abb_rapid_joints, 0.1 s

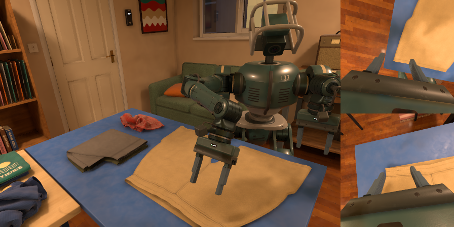R joints 103 20 -104 55 -104 72 -119, 707 -213 909, 50 -22 -84, -39 -92 0, 68. L joints 101 34 -86 104 97 -95 46, 445 109 906, 8 -1 -100, -42 -91 -2, 68. Torso joints 245. Base. Camera 1179 -152 1311, -88 -28 -37, -28 96 -6
T_ROB_R: MoveAbsJ [102.7,20.1,-103.6,55.1,-104.0,72.2,-118.5], vmax, fine, tool0;
T_ROB_R: g_MoveTo 67.9;
T_ROB_L: MoveAbsJ [100.9,34.1,-86.2,104.1,96.9,-95.1,45.5], vmax, fine, tool0;
T_ROB_L: g_MoveTo 68.0;
Set_torso [244.5];
Set_base [0.0,0.0,0.0];

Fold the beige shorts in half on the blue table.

T_ROB_R: MoveAbsJ [99.1,14.7,-104.5,48.2,-106.0,68.9,-117.1], vmax, fine, tool0;
T_ROB_R: g_MoveTo 64.0;
T_ROB_L: MoveAbsJ [97.9,34.7,-87.2,106.9,95.9,-93.8,44.4], vmax, fine, tool0;
T_ROB_L: g_MoveTo 64.0;
Set_base [-0.2,0.0,0.0];
